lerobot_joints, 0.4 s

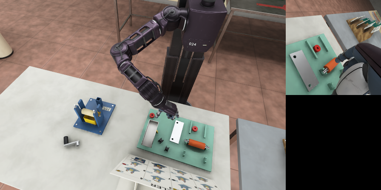R joints 64 50 -66 94 -78 69 117, 492 -141 181, 14 1 -99, -10 100 0, 60, tips 12 -10 103, 13 89 104, 5 36 63, -9 34 58, -18 32 52. Torso joints 758. Base. Camera 891 -237 860, -60 -4 -80, -9 100 3
{"j1.pos": 64.3, "j2.pos": 50.3, "j3.pos": -65.8, "j4.pos": 94.2, "j5.pos": -78.2, "j6.pos": 68.9, "j7.pos": 117.5, "grip.pos": 74, "thumb_x.pos": 12.3, "thumb_y.pos": -9.6, "thumb_z.pos": 103.5, "index_x.pos": 13.2, "index_y.pos": 88.6, "index_z.pos": 103.7, "middle_x.pos": 5.0, "middle_y.pos": 36.4, "middle_z.pos": 63.0, "ring_x.pos": -8.7, "ring_y.pos": 33.5, "ring_z.pos": 58.5, "little_x.pos": -17.9, "little_y.pos": 32.5, "little_z.pos": 51.5, "t1.pos": 758.3, "forward.pos": 0.0, "left.pos": 0.0, "turn_left.pos": 0.0}

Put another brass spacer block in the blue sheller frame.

{"j1.pos": 58.0, "j2.pos": 54.6, "j3.pos": -64.3, "j4.pos": 99.7, "j5.pos": -78.0, "j6.pos": 55.2, "j7.pos": 110.0, "grip.pos": 45, "thumb_x.pos": 12.2, "thumb_y.pos": 5.0, "thumb_z.pos": 104.4, "index_x.pos": 12.5, "index_y.pos": 70.5, "index_z.pos": 105.4, "middle_x.pos": 5.0, "middle_y.pos": 36.2, "middle_z.pos": 62.2, "ring_x.pos": -8.7, "ring_y.pos": 33.3, "ring_z.pos": 55.3, "little_x.pos": -17.6, "little_y.pos": 32.4, "little_z.pos": 50.8, "t1.pos": 758.3, "forward.pos": 0.0, "left.pos": 0.0, "turn_left.pos": 0.0}
